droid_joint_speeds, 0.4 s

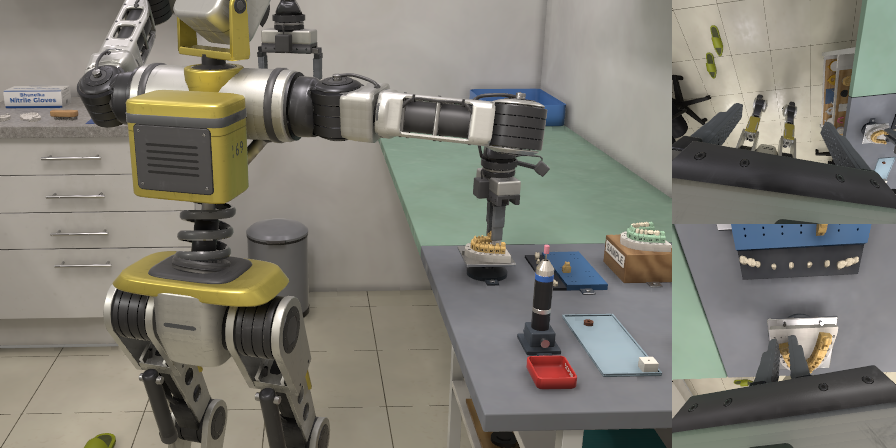R joints 97 98 -111 111 -96 78 75, 305 -468 78, 0 0 -100, -87 -50 0, 14. L joints 122 12 -97 86 121 -93 72, 403 -2 334, 0 0 -100, 0 -100 0, 110. Torso joints 417. Base. Camera -1240 -626 612, 90 29 -32, 30 -95 0

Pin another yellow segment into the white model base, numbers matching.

[-0.05, -0.03, -0.05, -0.03, -0.02, -0.10, 0.00, 0.92, 0.00, 0.00, 0.00, -0.01, 0.00, 0.00, 0.00, 0.00, 0.000, 0.000, 0.000, 0.000]
